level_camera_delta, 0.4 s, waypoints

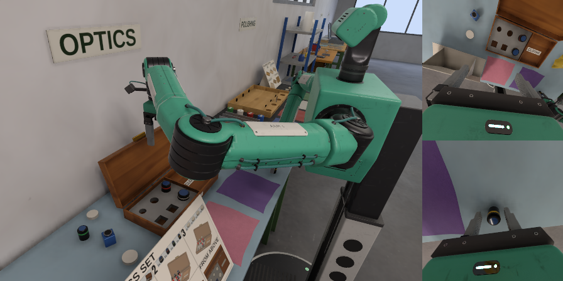R 400 802 1171, -2 100 0, 46 1 89, 53. L -143 392 741, 0 100 0, 32 0 95, 110. Base. Camera 829, 3 48 88, 100 -6 0

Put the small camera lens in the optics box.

R500500500500500499448 L500500500
